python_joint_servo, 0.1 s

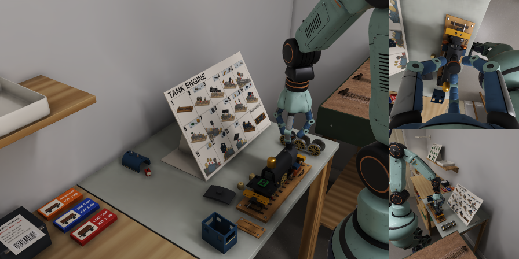R joints 52 -2 134 11 42 159, 184 -247 157, 1 -1 -100, -79 62 -1, 36, tips 0 -26 146, 23 13 147, -23 12 146. Torso joints 243. Base. Camera 191 708 744, 24 -82 -52, -96 -26 -3
arm.servo_j([0.910, -0.038, 2.331, 0.187, 0.742, 2.768])
arm.gripper.move(0.036)
arm.move_thumb(0.000, -0.026, 0.146)
arm.move_index(0.023, 0.013, 0.147)
arm.move_middle(-0.023, 0.012, 0.146)
torso.move(0.243)
base.move(0.000, 0.000, 0.000)

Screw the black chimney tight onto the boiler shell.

arm.servo_j([0.912, -0.034, 2.323, 0.188, 0.756, 2.342])
arm.move_thumb(0.000, -0.025, 0.146)
arm.move_index(0.022, 0.013, 0.147)
arm.move_middle(-0.022, 0.013, 0.146)
